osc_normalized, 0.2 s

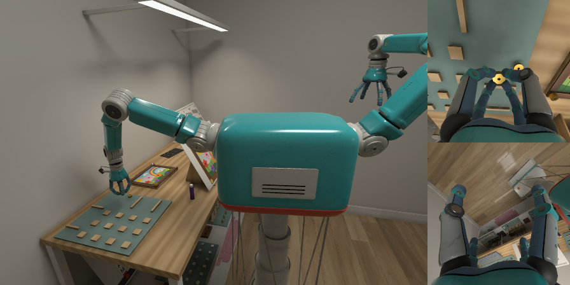R 279 -393 465, 0 0 -100, 0 100 0, 126, tips 0 -73 123, 72 0 123, 0 72 123, -72 0 123. L 114 706 70, 0 0 -100, 76 66 0, 17, tips 0 16 123, 15 0 122, 0 -15 122, -15 0 123. Base. Camera -747 111 654, 93 15 -35, 14 -99 -4

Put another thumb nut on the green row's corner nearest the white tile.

[0.000, 0.000, 0.000, 0.000, 0.000, 0.000, -1.00, 0.000, 0.000, 0.000, 0.000, 0.000, 0.000, 0.000, 0.000, 0.000, 0.000, 0.000, 0.000, 0.156, -0.059, 0.211, 0.002, 0.003, 0.238, 0.96, 0.000, 0.000, 0.000, 0.007, 0.003, 0.006, 0.000, -0.006, 0.004, -0.007, 0.006, 0.000, 0.000, 0.000, 0.000]
